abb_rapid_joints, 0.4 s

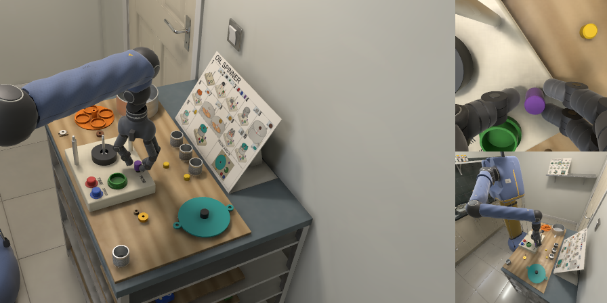R joints 76 34 -92 89 -81 -11 161, 796 -185 89, -1 0 -100, 96 -29 -1, 24, tips 0 -24 177, 15 23 178, -15 23 178. Torso joints 901. Base. Camera 807 -1327 1141, 17 74 -65, 98 -14 11
MoveAbsJ [76.1,33.9,-91.6,88.6,-80.6,-11.2,160.9], vmax, fine, tool0;
g_MoveTo 24.0;
Set_thumb [0.0,-23.9,176.9];
Set_index [15.2,22.6,178.0];
Set_middle [-15.2,22.7,178.0];
Set_torso [901.0];
Set_base [0.0,0.0,0.0];

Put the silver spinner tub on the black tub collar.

MoveAbsJ [82.6,31.7,-99.2,90.1,-77.2,-6.1,160.5], vmax, fine, tool0;
g_MoveTo 85.6;
Set_thumb [0.0,-57.8,176.1];
Set_index [15.2,55.7,178.1];
Set_middle [-15.2,55.8,178.1];
Set_torso [900.1];
Set_base [0.0,0.2,0.0];
